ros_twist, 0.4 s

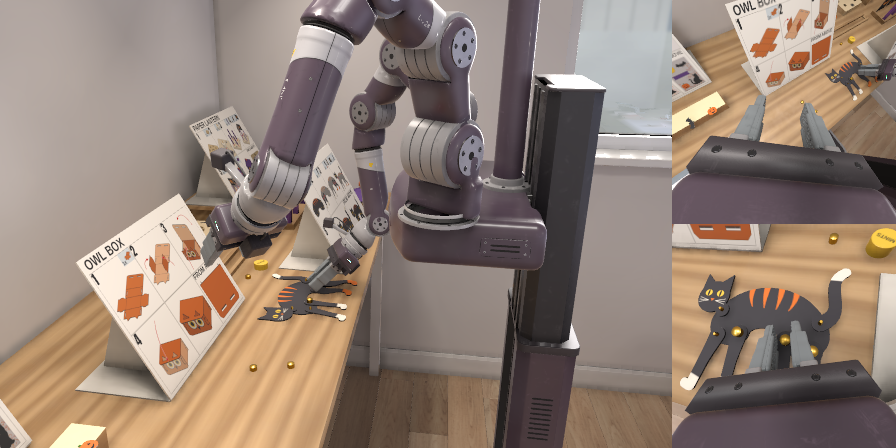R 362 -234 825, 69 25 -68, 34 -94 0, 22. L 371 326 1134, 53 -51 -67, -69 -72 0, 50. Base. Camera 52 1136 1478, 17 -93 -33, -98 -18 0

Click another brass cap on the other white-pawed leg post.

right_twist: {linear: {x: -0.001, y: 0.012, z: 0.057}, angular: {x: 0.00, y: 0.00, z: 0.04}}
right_gripper: {position: 0.022}
left_twist: {linear: {x: 0.000, y: 0.000, z: 0.000}, angular: {x: 0.00, y: 0.00, z: 0.00}}
left_gripper: {position: 0.050}
cmd_vel: {linear: {x: 0.000, y: 0.000}, angular: {z: 0.000}}
